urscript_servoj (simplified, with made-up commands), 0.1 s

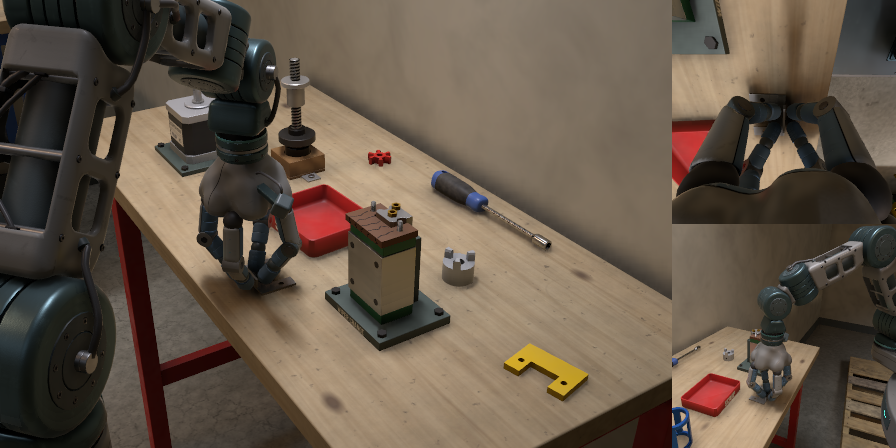R joints 42 -84 30 96 0 54 -94, 491 164 840, 0 0 -100, -71 70 0, 18, tips 0 -19 157, 19 0 157, 0 18 157, -19 0 157. Torso joints 519. Camera 147 -634 1396, 44 75 -50, 86 -51 -1
servoj([0.7411, -1.4689, 0.5175, 1.6825, -0.0043, 0.9405, -1.6361])
rq_move(226)
set_thumb([0.000, -0.019, 0.157])
set_index([0.019, 0.000, 0.157])
set_middle([0.000, 0.018, 0.157])
set_ring([-0.019, 0.000, 0.157])
set_torso([0.519])

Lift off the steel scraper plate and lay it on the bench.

rq_move(225)
set_index([0.020, 0.000, 0.158])
set_ring([-0.020, 0.000, 0.158])
